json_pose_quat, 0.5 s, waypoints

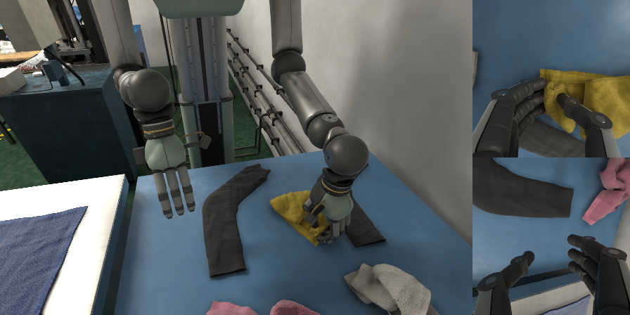R 525 -127 982, 37 6 -93, 92 14 37, 50, tips 0 -35 145, 23 32 146, 0 33 147, -23 33 146. L 581 205 860, -2 0 -100, -89 -46 1, 14, tips 0 17 145, 23 -16 146, 0 -14 147, -23 -15 147. Base. Camera 898 -68 1378, -77 15 -62, 21 98 -2
{"right": {"position": [0.525, -0.127, 0.982], "rotation": [0.122, 0.638, 0.746, 0.145], "gripper": 0.050, "thumb": [0.000, -0.035, 0.145], "index": [0.023, 0.032, 0.146], "middle": [0.000, 0.033, 0.147], "ring": [-0.023, 0.033, 0.146]}, "left": {"position": [0.581, 0.205, 0.860], "rotation": [0.004, 0.854, -0.519, -0.007], "gripper": 0.014, "thumb": [0.000, 0.017, 0.145], "index": [0.023, -0.016, 0.146], "middle": [0.000, -0.014, 0.147], "ring": [-0.023, -0.015, 0.147]}, "base": [0.000, 0.000, 0.000]}

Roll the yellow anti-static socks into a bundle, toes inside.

{"right": {"position": [0.525, -0.126, 0.981], "rotation": [0.120, 0.639, 0.746, 0.147], "index": [0.023, 0.033, 0.146], "middle": [0.000, 0.033, 0.146]}, "left": {"position": [0.578, 0.204, 0.857], "rotation": [0.000, 0.855, -0.518, -0.001], "gripper": 0.000, "thumb": [0.000, 0.011, 0.145], "index": [0.023, -0.008, 0.147], "middle": [0.000, -0.006, 0.147], "ring": [-0.023, -0.006, 0.147]}}
